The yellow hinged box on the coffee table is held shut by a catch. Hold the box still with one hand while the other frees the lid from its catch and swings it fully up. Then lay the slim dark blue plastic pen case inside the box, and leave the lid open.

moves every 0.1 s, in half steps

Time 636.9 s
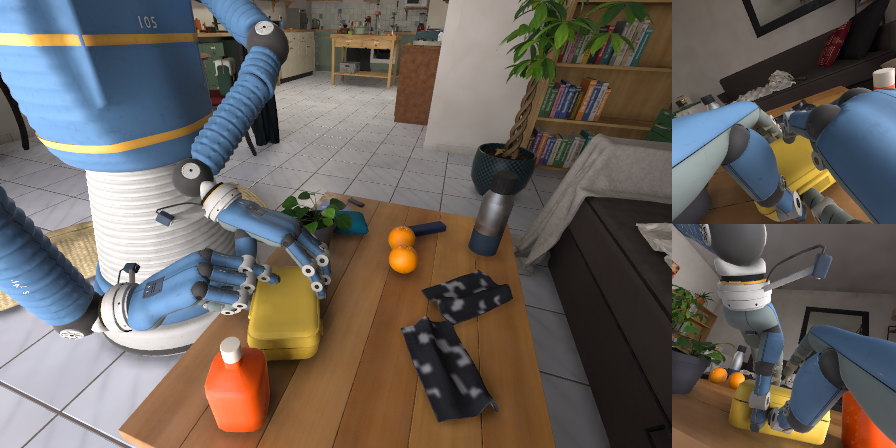C532 R462613367583550526554417486049t526521698i526623700m511570620r482565606e384507330 L475620374524594475405528513133t526504699i537343700m507348699r478352693e456508483

Rt503517498
Rt503517498
Rt503517498
Rt503517498
R508486502t503518498 L492522504e477526499
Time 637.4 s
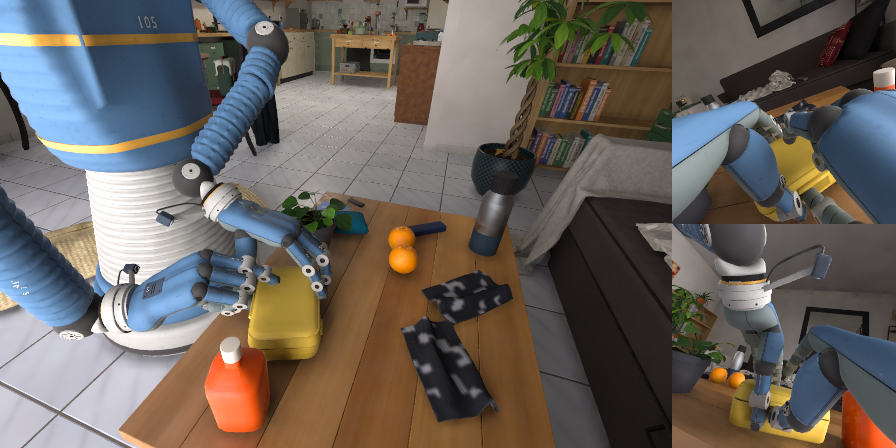C532 R462614367583550526554417486047t526523698i527623700m511570620r482565606e384507330 L475620374525594475405528513133t527504699i537343700m507348699r478352693e456508483

R508484502 Le476534503
R506482502t503518498
R506480502t503519498 L492522504e477536505
R506478500t503520498 L492522504499502496500t501464502m500513500r500505500e476534503
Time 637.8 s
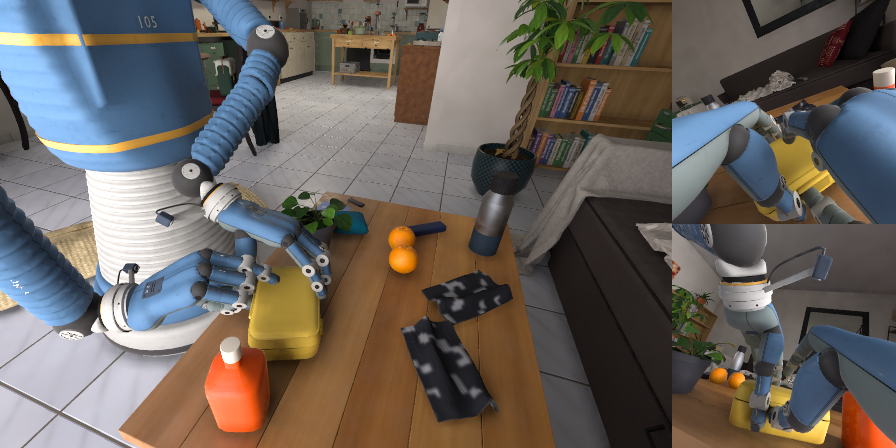C532 R462613367583550526554417487047t525523698i527623700m511570620r482565606e384507330 L475620374525594476405528513133t527504699i536342699m507348699r478352693e456510484

R506476500
R508476501t504522498 L492524504500502494500r500503500
R508474502t505523497 L492524504r500500501
R508474502t506525497 L490524505500500494500
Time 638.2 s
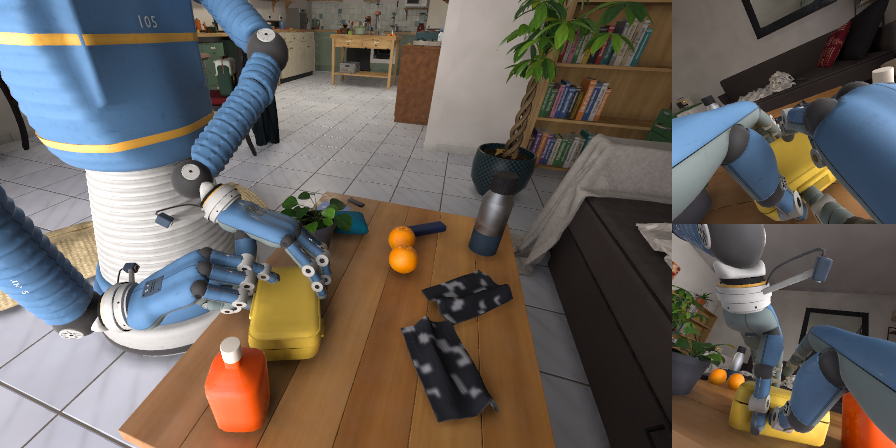C532 R462612367583549526554417487049t524521698i527623700m511570620r482565606e384506330 L475621374526594476405529514133t528503699i536342699m507348699r478353693e455512485

R506472500 Lr500502500
R508476501t506524497 L491524503500502494500r500505500
R510480501 L489524503
R510480503
